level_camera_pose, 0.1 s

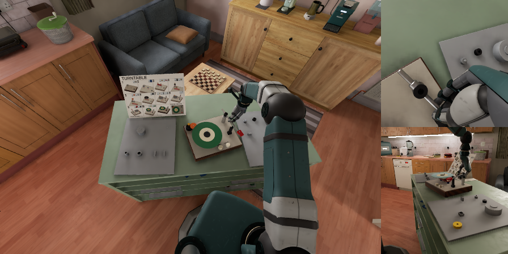R 239 772 532, -51 78 -37, 67 63 39, 3, tips 15 38 125, 24 55 125, 7 57 126. Base. Head 32 58. Camera 903, 0 85 53, 100 0 0
R560693383449578463567563539003t500500500i500500500m500500500 B500500500 E500500

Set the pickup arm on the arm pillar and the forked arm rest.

R559692383447575460569566531000t501512496i499495498m499494498 E501500
